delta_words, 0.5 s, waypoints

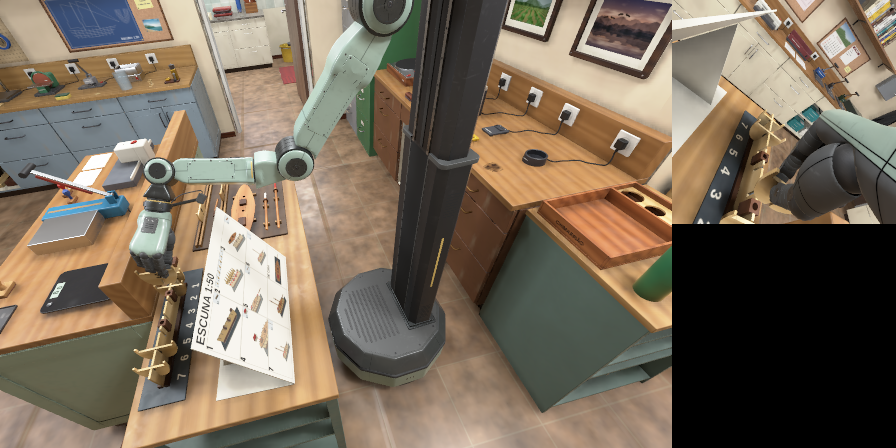R -507 621 514, -21 97 -11, 0 -11 -99, 0, tips 20 47 148, 23 65 150, 8 54 76, -13 51 68. Base. Camera 796, -5 68 73, 100 7 0

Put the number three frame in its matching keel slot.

R right 2 down 30 near 28 tipnear 1 ccw 4 tipleft 1t503515495i502484494m500499500r500499500
